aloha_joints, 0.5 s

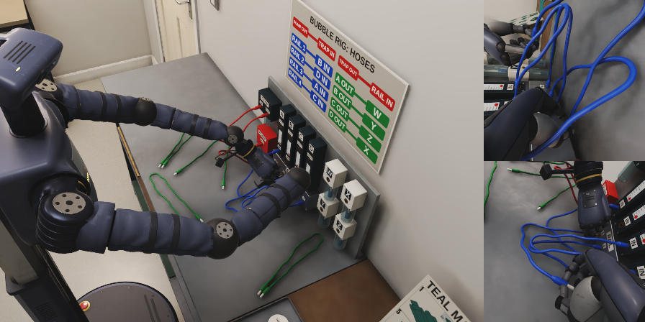R joints 68 21 -73 48 90 -72 -45, 624 -145 77, -23 -19 -96, 33 91 -26, 0, tips 18 36 106, 19 56 108, 6 45 62, -10 43 56, -22 41 51. L joints 57 13 -72 48 85 -29 -85, 715 27 32, 61 2 -79, -3 100 0, 0, tips 18 -37 125, 16 -57 126, 7 -45 63, -10 -43 56, -22 -41 51. Torso joints 790. Base. Camera 170 -858 1157, 30 64 -71, 90 -43 0
[0.998, 0.225, -1.250, 0.840, 1.484, -0.497, -1.480, 0.00, 0.018, -0.037, 0.125, 0.016, -0.057, 0.126, 0.007, -0.045, 0.063, -0.010, -0.043, 0.056, -0.022, -0.041, 0.051, 1.180, 0.362, -1.274, 0.837, 1.577, -1.260, -0.793, 0.00, 0.018, 0.036, 0.106, 0.019, 0.056, 0.108, 0.006, 0.045, 0.062, -0.010, 0.043, 0.056, -0.022, 0.041, 0.051, 0.790, 0.000, 0.000, 0.000]

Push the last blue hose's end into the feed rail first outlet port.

[0.992, 0.262, -1.275, 0.916, 1.423, -0.480, -1.390, 0.00, 0.019, -0.066, 0.112, 0.021, -0.029, 0.112, 0.007, -0.045, 0.063, -0.011, -0.043, 0.056, -0.021, -0.041, 0.051, 1.179, 0.365, -1.274, 0.844, 1.577, -1.260, -0.792, 0.00, 0.020, 0.050, 0.098, 0.022, 0.042, 0.099, 0.006, 0.045, 0.062, -0.010, 0.044, 0.055, -0.021, 0.041, 0.052, 0.790, 0.000, 0.000, 0.000]
